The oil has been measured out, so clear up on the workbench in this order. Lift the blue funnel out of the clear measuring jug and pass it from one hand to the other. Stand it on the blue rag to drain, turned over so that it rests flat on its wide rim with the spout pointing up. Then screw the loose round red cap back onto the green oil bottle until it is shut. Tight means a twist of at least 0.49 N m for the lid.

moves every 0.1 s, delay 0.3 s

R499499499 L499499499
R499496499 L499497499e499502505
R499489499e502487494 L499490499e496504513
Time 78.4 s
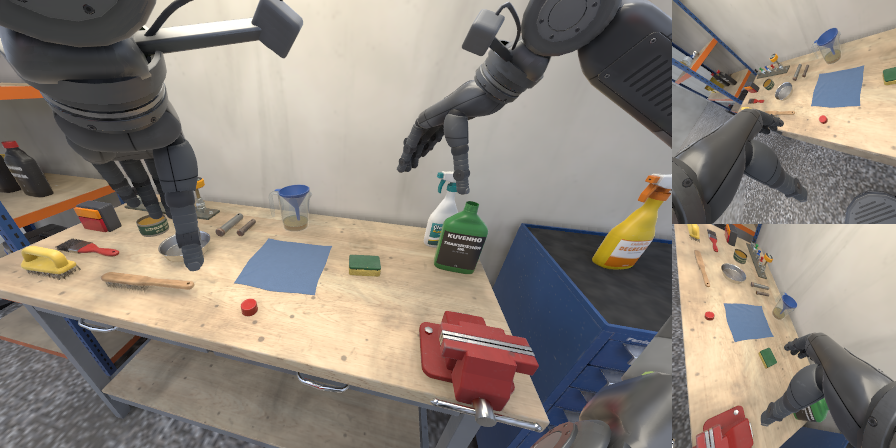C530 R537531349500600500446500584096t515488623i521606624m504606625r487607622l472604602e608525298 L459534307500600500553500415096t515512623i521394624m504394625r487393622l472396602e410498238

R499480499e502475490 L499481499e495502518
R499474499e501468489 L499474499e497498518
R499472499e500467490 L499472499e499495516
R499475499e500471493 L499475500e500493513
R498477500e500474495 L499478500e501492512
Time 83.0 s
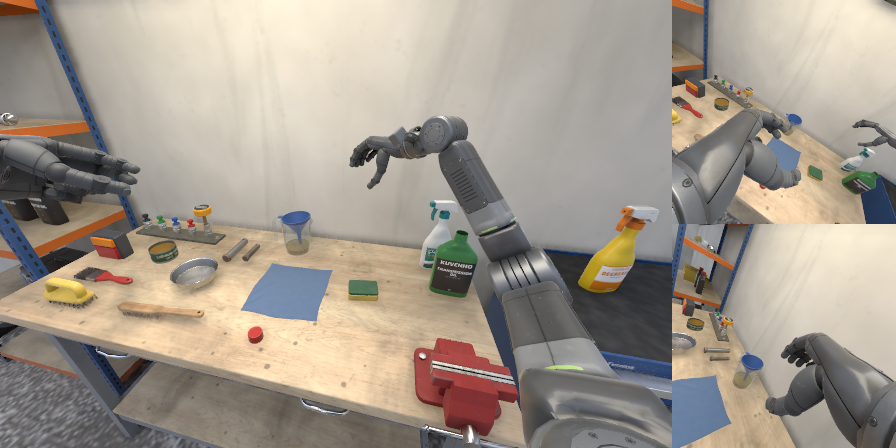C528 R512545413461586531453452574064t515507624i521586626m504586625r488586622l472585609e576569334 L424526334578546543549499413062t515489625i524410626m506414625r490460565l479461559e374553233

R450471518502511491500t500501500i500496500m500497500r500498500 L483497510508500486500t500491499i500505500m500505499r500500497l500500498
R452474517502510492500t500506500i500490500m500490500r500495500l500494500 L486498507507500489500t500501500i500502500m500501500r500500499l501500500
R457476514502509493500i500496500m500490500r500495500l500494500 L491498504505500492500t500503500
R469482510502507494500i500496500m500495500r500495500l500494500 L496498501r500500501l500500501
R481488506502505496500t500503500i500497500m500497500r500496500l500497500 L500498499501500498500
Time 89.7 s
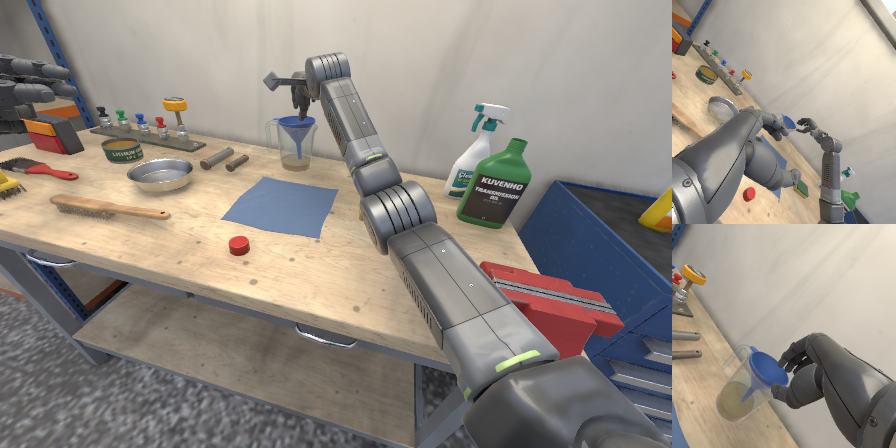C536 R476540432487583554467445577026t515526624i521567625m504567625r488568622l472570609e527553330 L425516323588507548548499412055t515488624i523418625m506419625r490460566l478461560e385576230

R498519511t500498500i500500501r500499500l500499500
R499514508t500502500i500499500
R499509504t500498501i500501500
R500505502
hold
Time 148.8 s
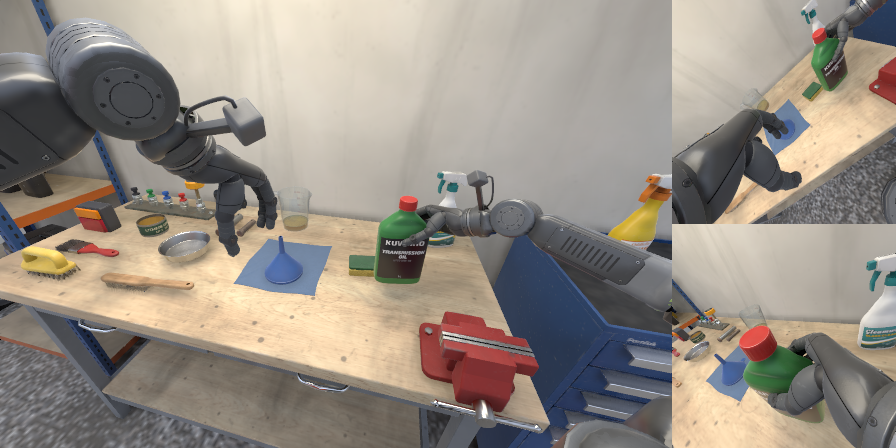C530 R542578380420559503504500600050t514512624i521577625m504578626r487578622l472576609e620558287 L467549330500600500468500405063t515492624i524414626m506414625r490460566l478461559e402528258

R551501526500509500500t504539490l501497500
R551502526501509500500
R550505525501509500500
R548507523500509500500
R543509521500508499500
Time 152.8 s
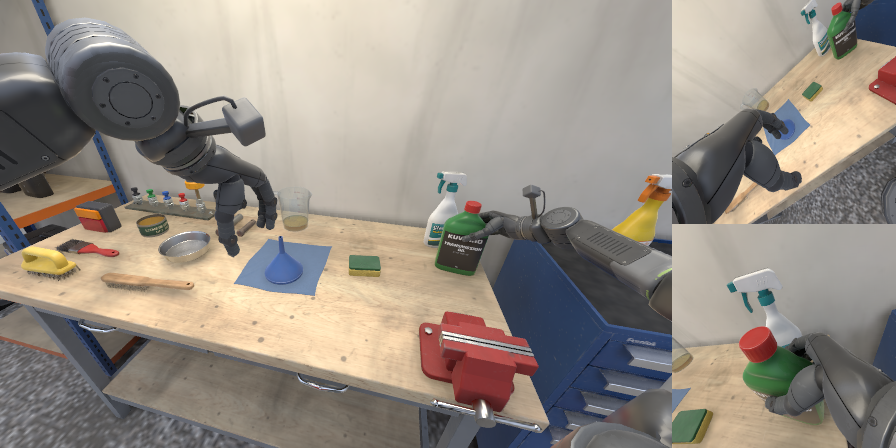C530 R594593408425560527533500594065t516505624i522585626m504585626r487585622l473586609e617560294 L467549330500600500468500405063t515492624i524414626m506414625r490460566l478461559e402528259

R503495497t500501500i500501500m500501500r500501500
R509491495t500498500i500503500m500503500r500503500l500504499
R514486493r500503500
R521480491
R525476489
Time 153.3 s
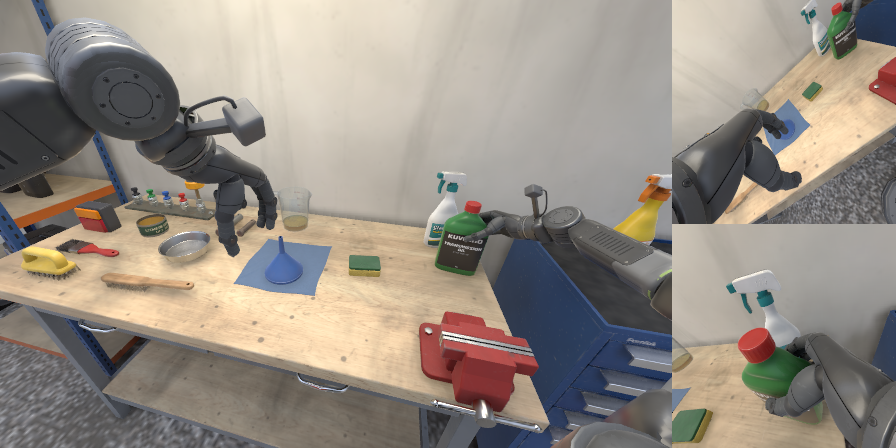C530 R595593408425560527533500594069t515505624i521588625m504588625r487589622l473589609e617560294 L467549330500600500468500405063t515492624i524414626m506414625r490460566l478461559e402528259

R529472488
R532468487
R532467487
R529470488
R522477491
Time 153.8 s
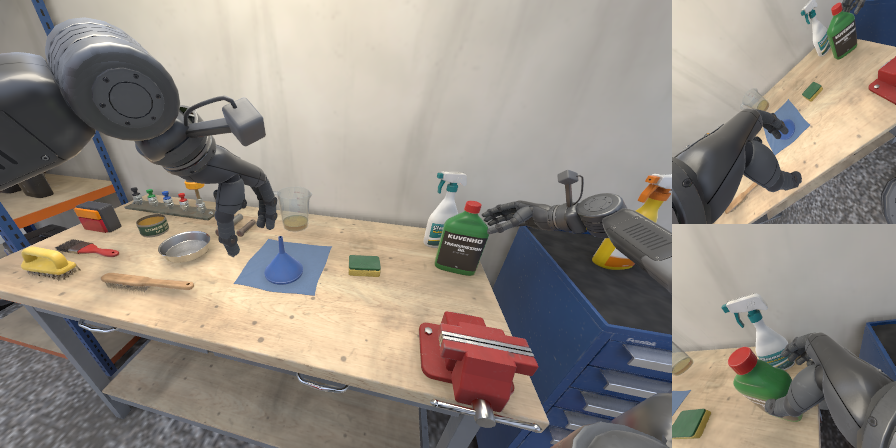C530 R608581403425560527534500594073t515503624i521591626m504591625r487592622l473592608e618559291 L467549330500600500468500405063t515492624i524414626m506414625r490460566l478461559e402528259

R514484494
R507490496
hold
hold
hold
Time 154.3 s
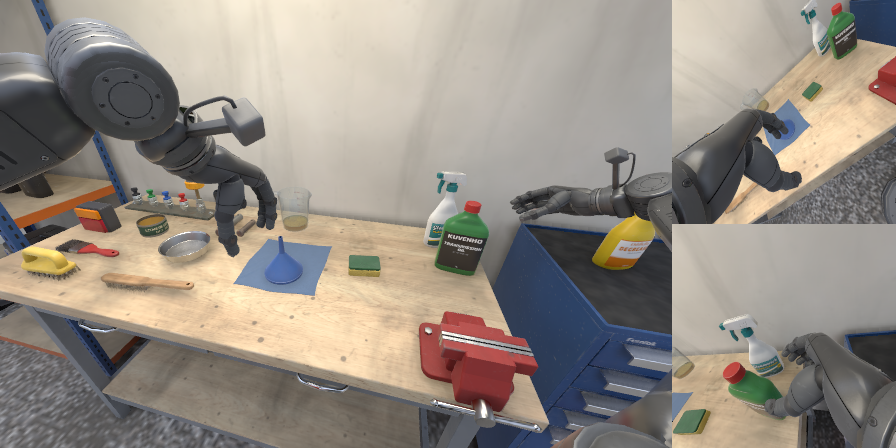C530 R620570399425560527534500594073t515503624i521591626m504591625r487592622l473592608e618558292 L467549330500600500468500405063t515492624i524414626m506414625r490460566l478461559e402528259

hold
hold
R498499500
hold
R499499500
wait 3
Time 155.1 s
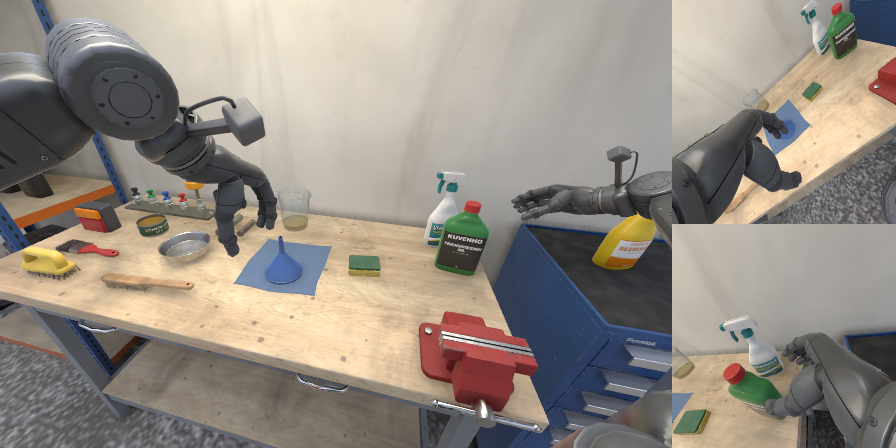C530 R620570399425560527534500594073t515503624i521591626m504591625r487592622l473592608e618558293 L467549330500600500468500405063t515492624i524414626m506414625r490460566l478461559e402528259

hold
hold
hold
hold
hold
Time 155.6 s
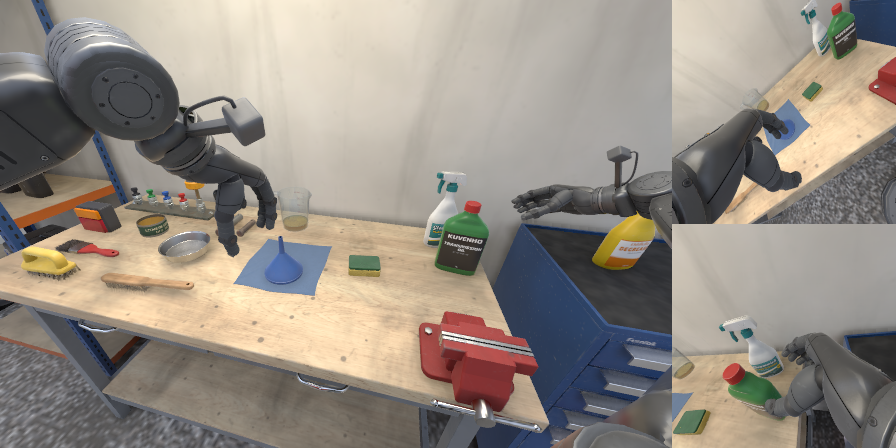C530 R620570399425560527534500594073t515503624i521591626m504591625r487592622l473592608e617558293 L467549330500600500468500405063t515492624i524414626m506414625r490460566l478461559e402528259

done
